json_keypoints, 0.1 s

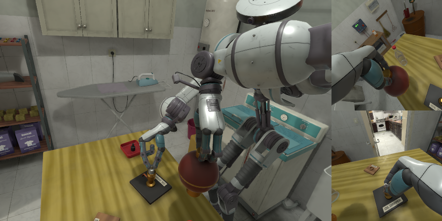R 616 177 116, 11 61 -79, 97 -23 -5, 0, tips 21 44 153, 24 69 154, 9 55 79. L 508 334 290, -1 1 -100, -17 -99 0, 27, tips 20 -33 153, 29 -81 155, 5 -80 154. Camera 778 709 639, -31 -83 -45, -95 31 9
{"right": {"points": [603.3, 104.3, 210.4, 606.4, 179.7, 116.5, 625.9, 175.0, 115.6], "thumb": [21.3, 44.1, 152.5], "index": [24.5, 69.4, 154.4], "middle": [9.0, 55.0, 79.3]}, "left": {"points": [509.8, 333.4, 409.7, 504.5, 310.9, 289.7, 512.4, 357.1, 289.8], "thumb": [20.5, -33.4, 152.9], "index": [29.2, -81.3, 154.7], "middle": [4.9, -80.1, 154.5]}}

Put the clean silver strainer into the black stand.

{"right": {"points": [602.7, 103.5, 207.4, 605.9, 178.8, 113.5, 625.3, 174.2, 112.6], "thumb": [24.3, 57.1, 148.5], "index": [26.6, 57.9, 150.2], "middle": [9.0, 56.0, 78.3]}, "left": {"points": [509.7, 333.1, 411.2, 505.6, 317.9, 291.1, 511.0, 349.6, 291.2], "thumb": [25.3, -70.5, 138.8], "index": [29.0, -53.6, 143.8], "middle": [5.9, -70.2, 151.1]}}
